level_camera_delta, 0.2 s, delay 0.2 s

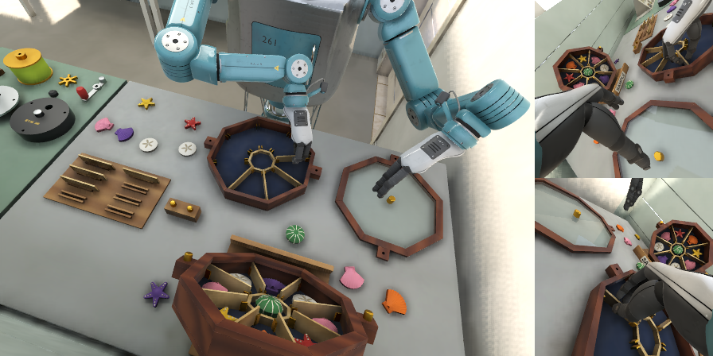R 127 590 463, 0 100 -7, 13 -7 -99, 10, tips 15 35 124, 21 60 125, 4 60 125. L 336 496 329, 0 100 0, 87 0 50, 96, tips 15 12 123, 21 -106 124, 4 -106 125. Base. Camera 629, 6 84 54, 100 -7 0

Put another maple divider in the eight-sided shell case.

R443455489502508500505t500497500i500502500m500502500 L500500500
